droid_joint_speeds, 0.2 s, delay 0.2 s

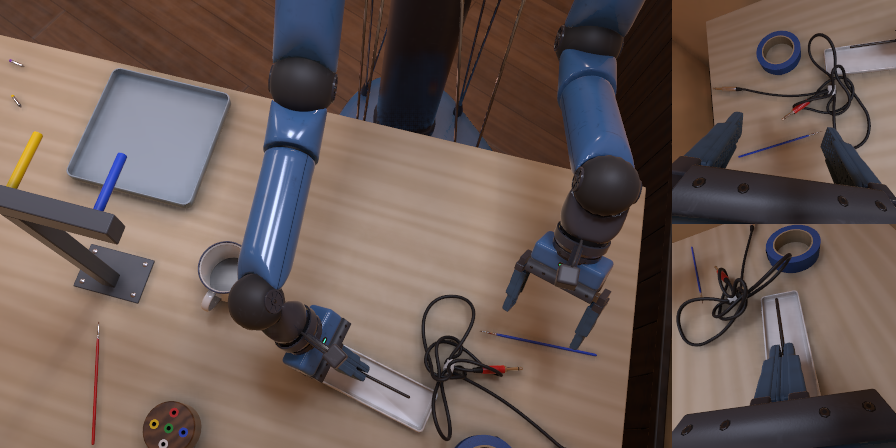R joints 11 27 62 43 -79 101, 657 -179 68, 32 61 -72, 89 -46 0, 3. L joints -13 10 107 1 -79 150, 599 89 154, 59 -16 -79, -59 -76 -28, 94. Torso joints 711. Base. Camera 765 -217 1004, -35 1 -94, 1 100 0

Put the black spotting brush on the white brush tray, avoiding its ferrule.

[-0.08, 0.12, -0.40, 0.04, 0.26, -0.14, 1.00, 0.00, 0.00, 0.00, 0.00, 0.00, 0.00, 0.00, 0.000, 0.000, 0.000, 0.00]
